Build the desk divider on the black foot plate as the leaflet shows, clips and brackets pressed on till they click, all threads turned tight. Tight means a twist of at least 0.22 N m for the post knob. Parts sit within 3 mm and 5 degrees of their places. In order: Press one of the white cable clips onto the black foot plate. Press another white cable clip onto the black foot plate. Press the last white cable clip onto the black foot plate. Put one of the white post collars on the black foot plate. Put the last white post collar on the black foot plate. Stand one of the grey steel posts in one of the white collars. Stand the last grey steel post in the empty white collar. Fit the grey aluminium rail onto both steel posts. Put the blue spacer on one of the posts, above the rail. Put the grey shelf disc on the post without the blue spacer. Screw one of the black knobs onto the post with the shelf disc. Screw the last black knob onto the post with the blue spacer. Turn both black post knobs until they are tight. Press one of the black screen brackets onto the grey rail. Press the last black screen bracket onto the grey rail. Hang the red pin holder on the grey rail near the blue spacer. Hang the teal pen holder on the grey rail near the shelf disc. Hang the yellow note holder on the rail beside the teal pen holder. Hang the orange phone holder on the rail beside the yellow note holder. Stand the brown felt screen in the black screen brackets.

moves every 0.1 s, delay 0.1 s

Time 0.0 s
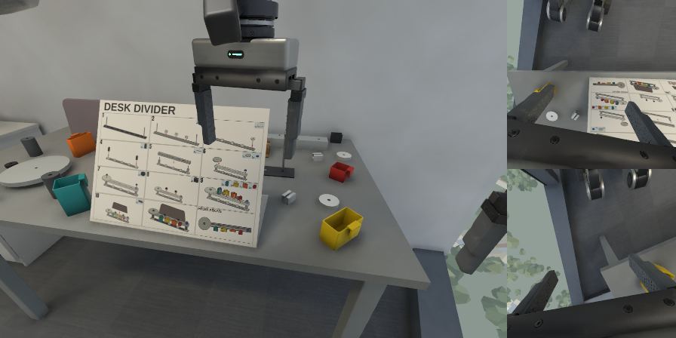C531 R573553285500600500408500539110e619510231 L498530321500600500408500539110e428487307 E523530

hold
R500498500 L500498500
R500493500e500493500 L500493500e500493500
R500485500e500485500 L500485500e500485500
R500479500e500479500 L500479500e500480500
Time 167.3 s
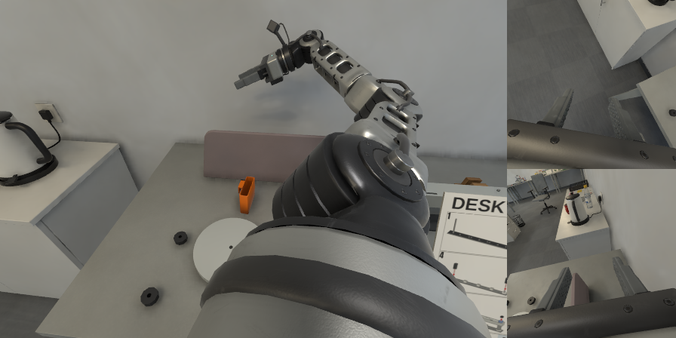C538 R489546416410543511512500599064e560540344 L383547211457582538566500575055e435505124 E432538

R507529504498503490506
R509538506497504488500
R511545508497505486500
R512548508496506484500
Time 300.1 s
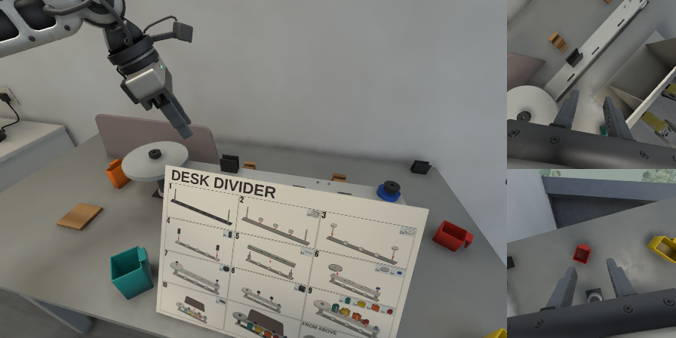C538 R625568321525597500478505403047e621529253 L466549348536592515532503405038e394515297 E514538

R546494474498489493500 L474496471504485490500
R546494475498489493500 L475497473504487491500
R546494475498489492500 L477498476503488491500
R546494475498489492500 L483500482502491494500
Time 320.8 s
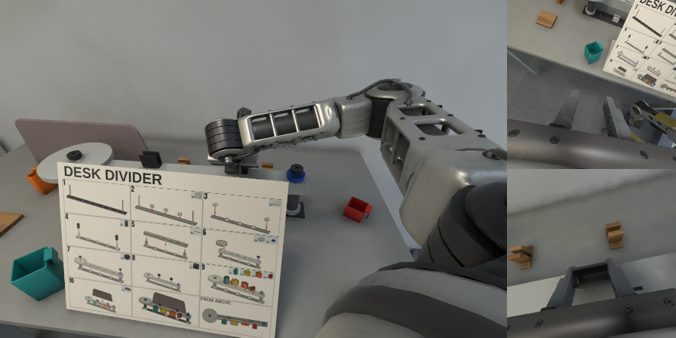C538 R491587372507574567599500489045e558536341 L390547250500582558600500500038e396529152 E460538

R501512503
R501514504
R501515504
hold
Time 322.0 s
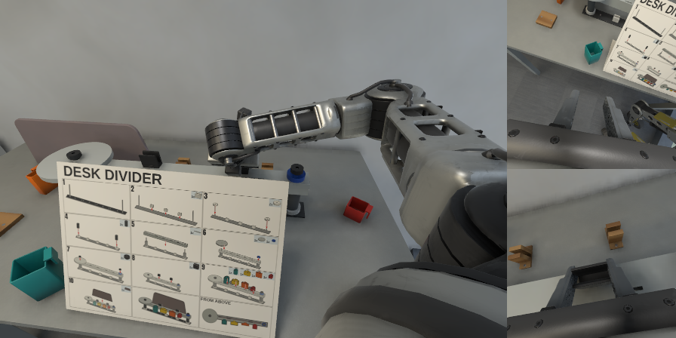C538 R491587371507574567599500489045e559536340 L390546250500582557600500500038e396529152 E460538

hold
R500497499
hold
R500499500
R500500500499500500515
hold
R500501500
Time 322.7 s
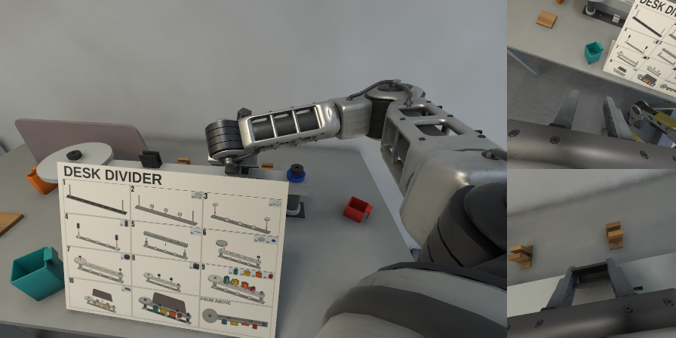C538 R491587372507574567599500489057e558536341 L390546250500582558600500500038e396529152 E460538

hold
R500501499
R500497496
R499492493
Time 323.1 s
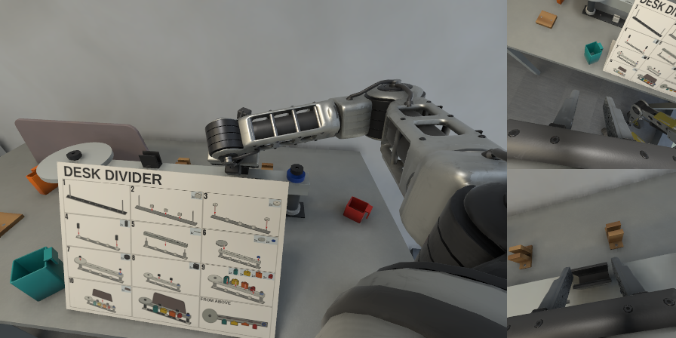C538 R491587372507574567599500489060e558536340 L390547250500582557600500500038e396529152 E460538

R498484488
R498480484
R499483485
R499488490e497492501
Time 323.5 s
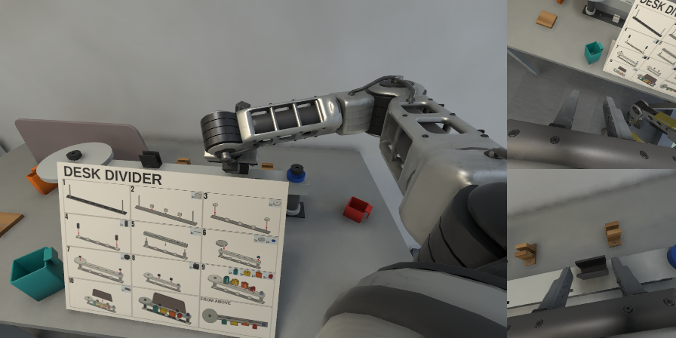C538 R491581367507574567599500489060e558535341 L390547250500582557600500500038e396529152 E460538

R500495496
R500499499
hold
hold
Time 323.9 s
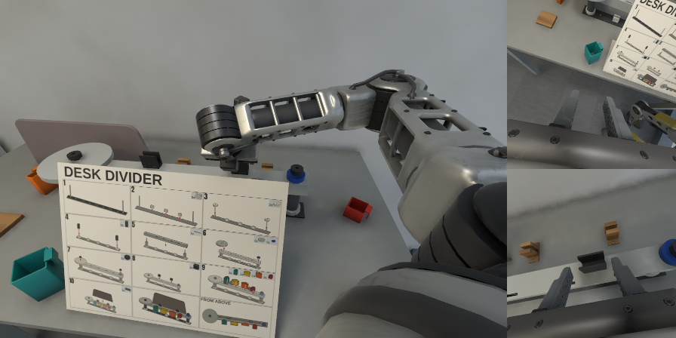C538 R490578364507574567599500489060e557533341 L390547250500582557600500500038e396529152 E460538

R504498500499498500500
R510496499497496500500
R520492499495494500500
R528489498494492499512
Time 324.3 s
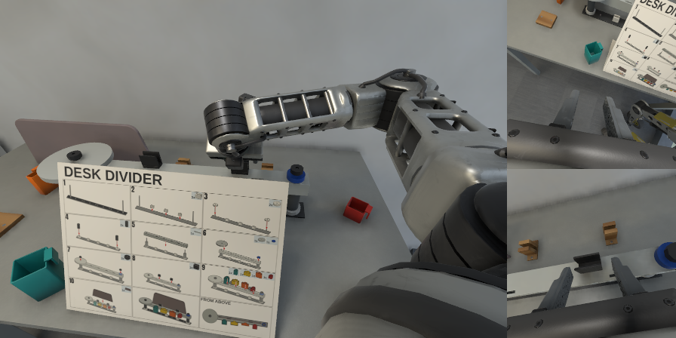C538 R493577364504576565600500493060e560532340 L390547250500582558600500500038e396529152 E460538

R537485498492489499500
R544482497490486499500
R548483497489485499500
R549487496489485499500
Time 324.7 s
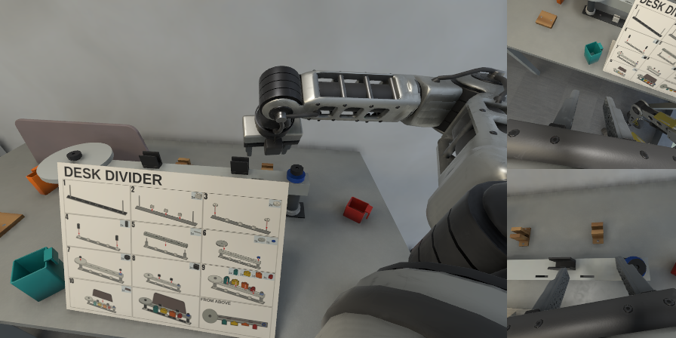C538 R510570363495584554599499511072e582530331 L390547250500582558600500500038e396529152 E460538

R551492496489485498500
R552496497489485497500
R551503497489485496500
R549511496490485495500e520506466
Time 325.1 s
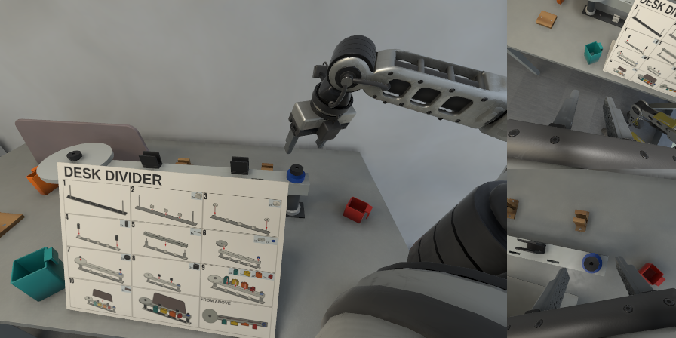C538 R532567361487592537594500533072e601531312 L390547250500582558600500500038e396529152 E460538

R546520496490485494500e515505473
R542528497490484493500e510504479
R539535497491484493500
R537539497492485493500
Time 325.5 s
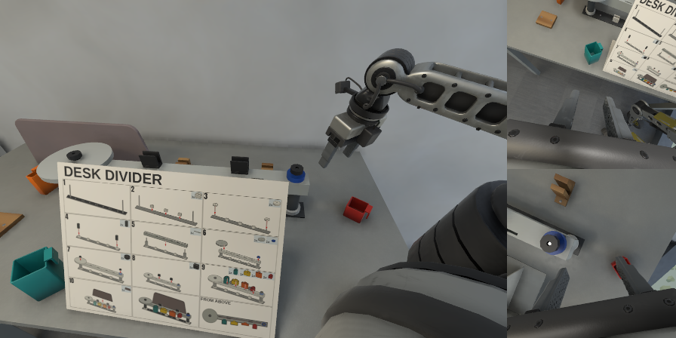C538 R551577360488597520584499554072e608533299 L390547250500582558600500500038e396530152 E460538

R537541496491485492500
R535540497491485493500
R531534497493487494500
R526528497495490495500e500500502
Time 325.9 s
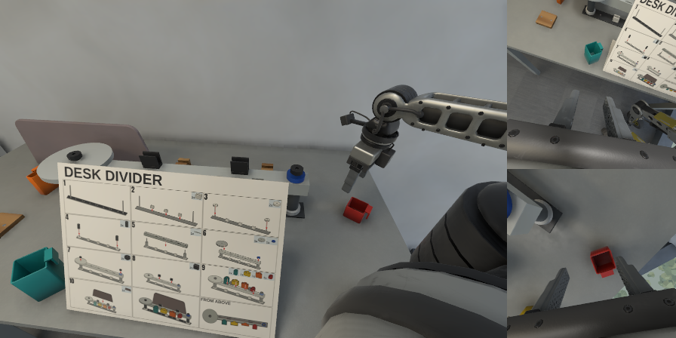C538 R567595358495600505570500571072e610532296 L390547250500582557600500500038e396529152 E460538

R518519498496493496500e500501502
R510511499498496498500e499501503
R504505500499498499500e500500501
hold
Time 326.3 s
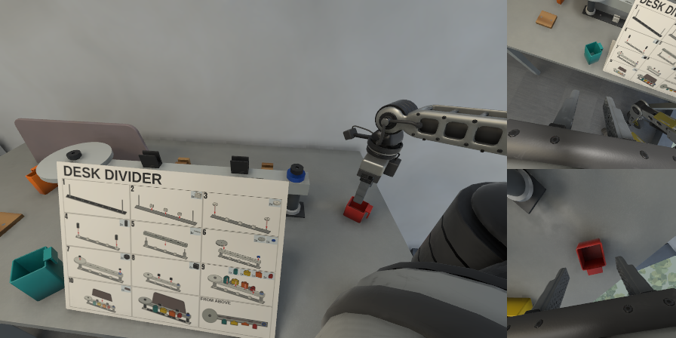C538 R574602357499600500563500578072e610531296 L390546250500582558600500500038e396529152 E460538

hold
hold
R499503500
R499509500
R500516500
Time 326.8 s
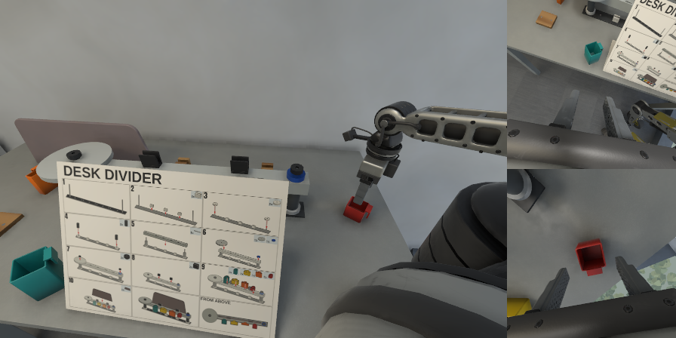C538 R574603357500600500563500578072e610531297 L390546250500582558600500500038e396529152 E460538

R500521500
R500521500
R499519500
R499517500
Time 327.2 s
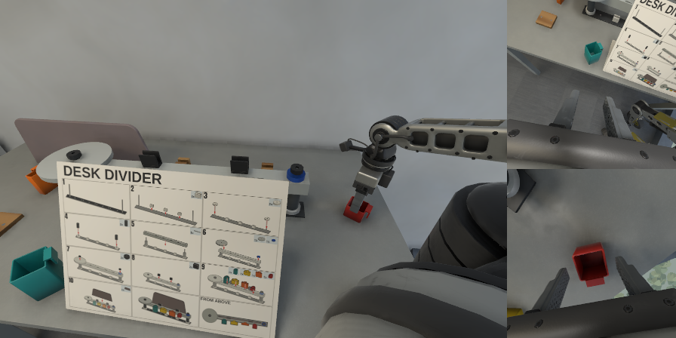C538 R574611357500600500563500578072e609531299 L390546250500582558600500500038e396529152 E460538

R500515500
R500513500
R500510500
R500505500
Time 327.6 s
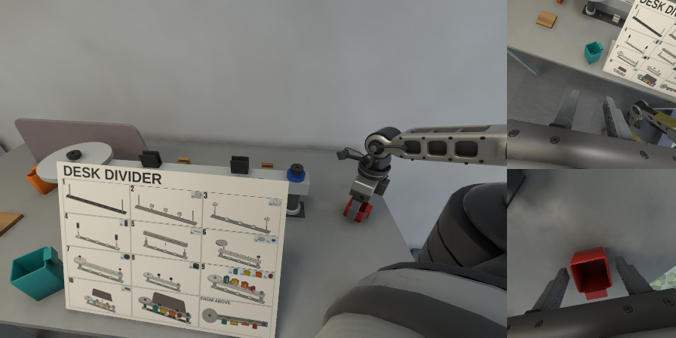C538 R573617357500600500563500578072e607531302 L390546250500582558600500500038e396529152 E460538

hold
R500500500
hold
R500500500500499500474
hold
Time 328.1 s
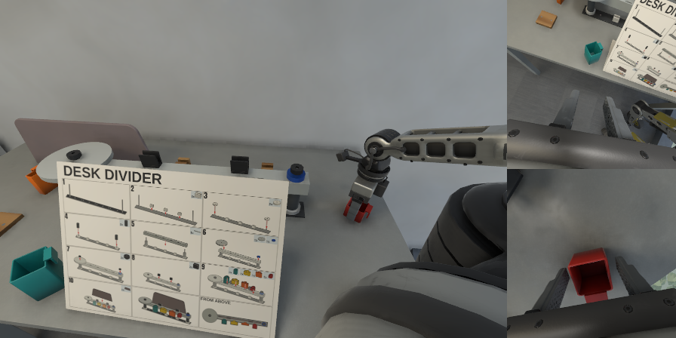C538 R573618357500600500563500578067e607531302 L390546250500582558600500500038e396529152 E460538

hold
hold
R500499500
R500496500500500500496
R500491500
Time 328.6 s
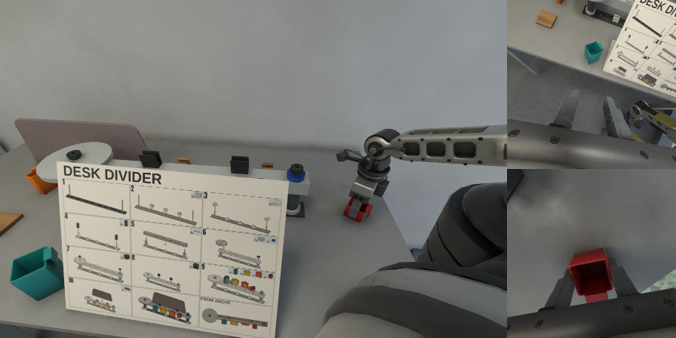C538 R573618357500600500562500578049e607531302 L390546250500582558600500500038e396529152 E460538

R500483500e504502493
R500478500e504502492
R500481500e502500493
R500487500e502499496
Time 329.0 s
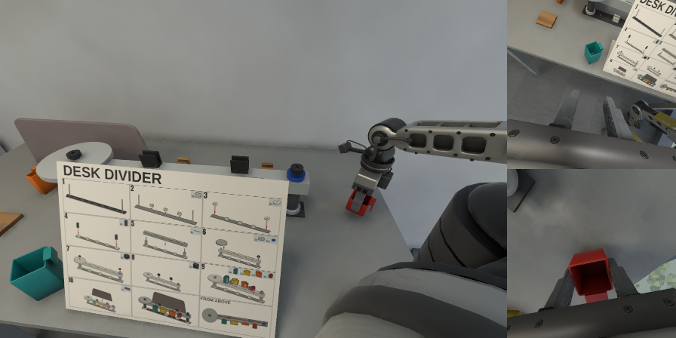C538 R573610357500600500562500578049e608531299 L390546250500582558600500500038e396529152 E460538

R500494500e500502498
Re500501500
hold
hold
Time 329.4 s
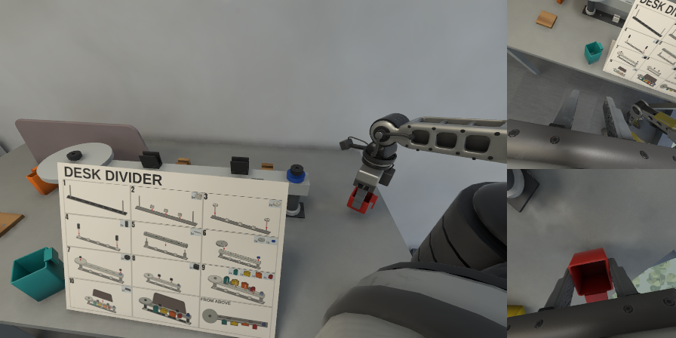C538 R573609357500600500562500578049e609532298 L390547250500582558600500500038e396530152 E460538

hold
hold
R497495501500497500500
R494489501500493500500
R490482500500488500500
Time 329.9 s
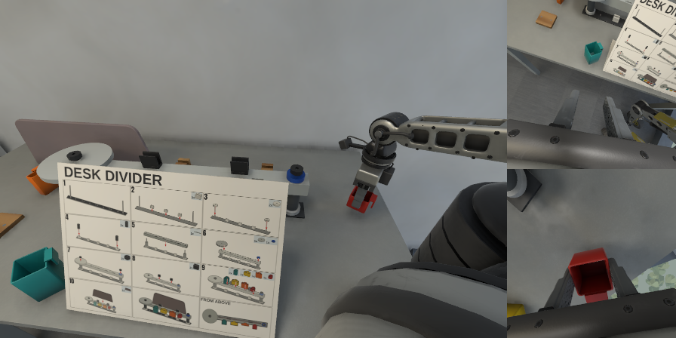C538 R573607358500600500560500580049e609532298 L390547250500582557600500500038e396529152 E460538

R487476500500484500500
R486473501500482500500
R485472501500481500500
R485472501500481500500
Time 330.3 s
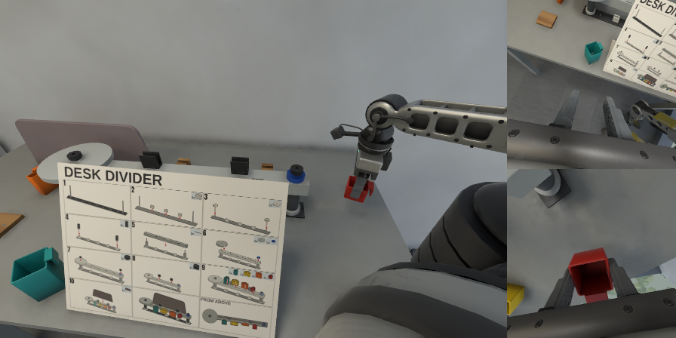C538 R567597358500600500539500592049e609532299 L390547250500582557600500500038e396529152 E460538

R485472500500481500500e496503507
R485473501500481500500e496504508
R484473501500481500500
R483475501499481500500
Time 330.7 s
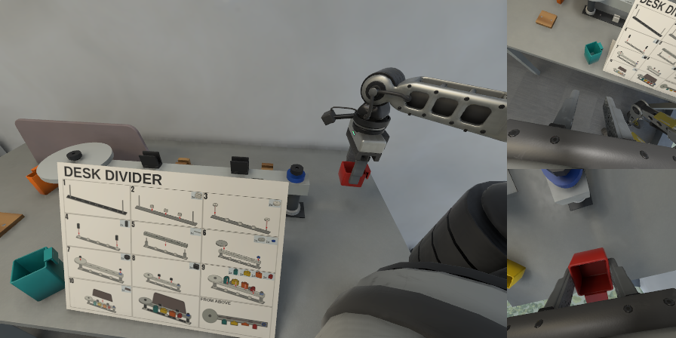C538 R561585358500600501511499599049e607532302 L390547250500582557600500500038e396529152 E460538

R482477501500481500500
R481479501500481500500
R479482500500481500500
R477485501500481500500
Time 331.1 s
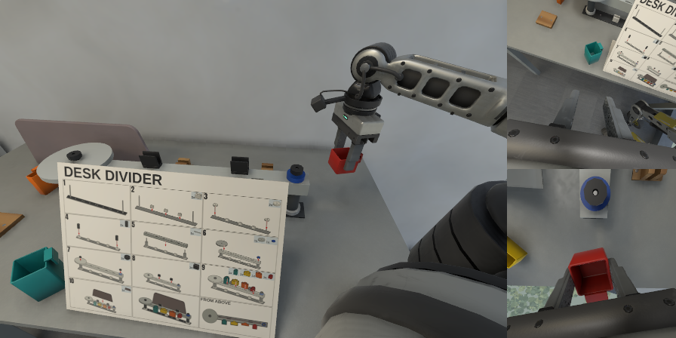C538 R552575358500600500482500598049e604532308 L390547250500582558600500500038e396529152 E460538

R476487502500481500500
R475489502500481500500
R474491501500481500500
R472493501500481500500
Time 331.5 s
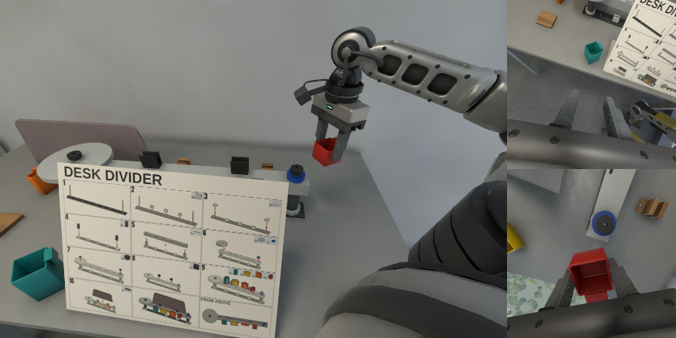C538 R542570359500600500454500589049e599531315 L390547250500582557600500500038e396529152 E460538

R471495501500481500500
R469498501500482500500
R469500502500482500500
R469501502500481501500
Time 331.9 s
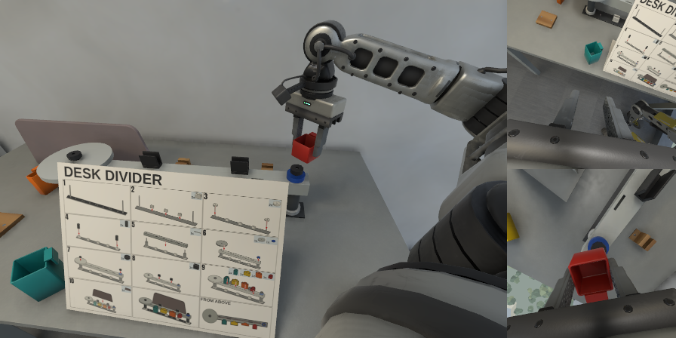C538 R529568359500600500431500573049e591530323 L390547250500582557600500500038e396529152 E460538

R471502501500481501500
R474506501500481500500
R478510501500481500500e484498510
R482514501500481500500e488498507
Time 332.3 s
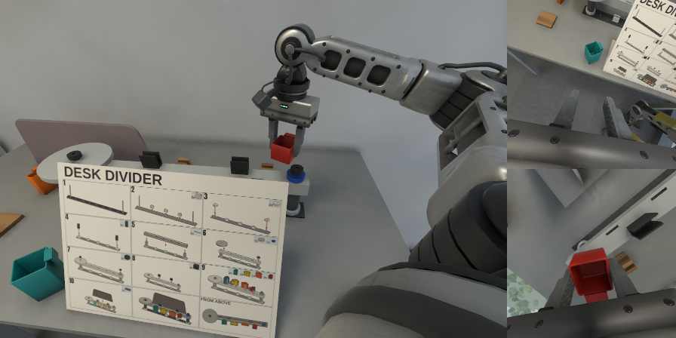C538 R517570360500600500413500550049e582529330 L390547250500582558600500500038e396529152 E460538

R486516501500481500500
R490521500500481500500
R494523500500482501500
R497520500500486501500
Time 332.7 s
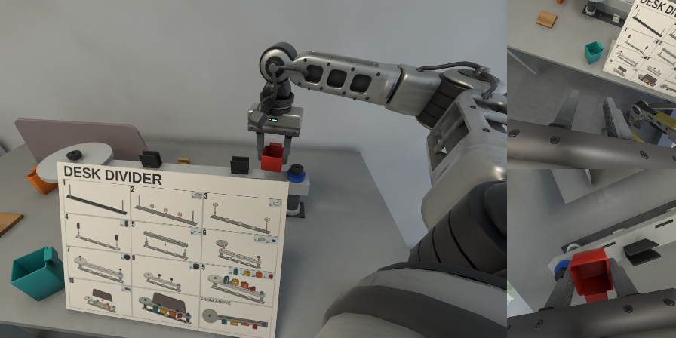C538 R511578360500600500403500523049e578530333 L390547250500582558600500500038e396529152 E460538

R499514500500491500500
R500507500
hold
R500500500500500500500
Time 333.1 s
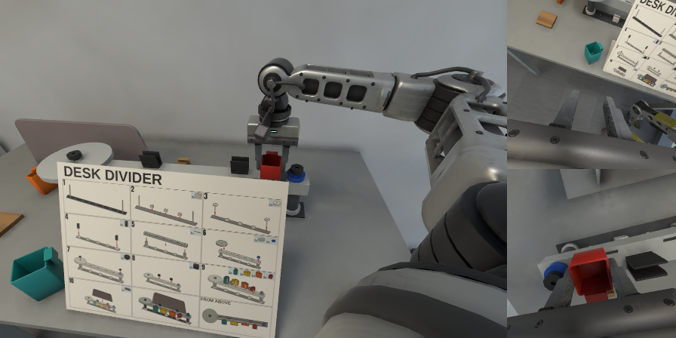C538 R511583360500600500401500512049e578531333 L390547250500582558600500500038e396529152 E460538

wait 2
R498500497
R494501493
R489501488
R486501484500499500500
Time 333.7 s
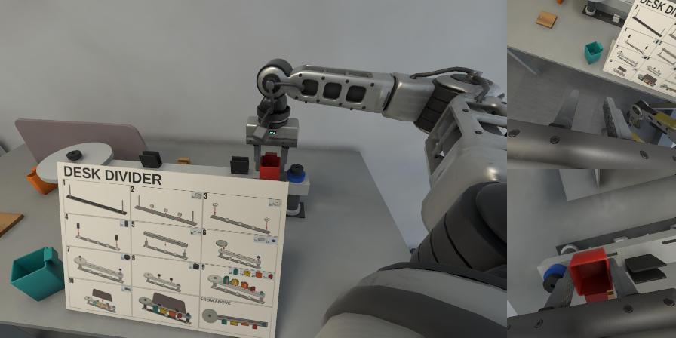C538 R510583359500600500401500512049e577531333 L390547250500582558600500500038e396529152 E460538

R484501481
R485502482
R488502486
R492501491
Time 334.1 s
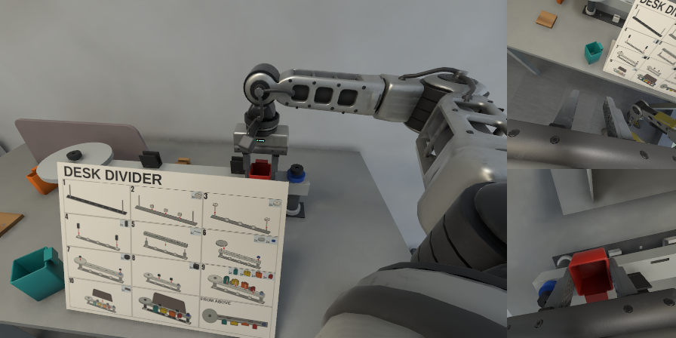C538 R503584352500600500401500511049e574532335 L390547250500582557600500500038e396529152 E460538

R497503497
R500507501
R501512504
R501515505
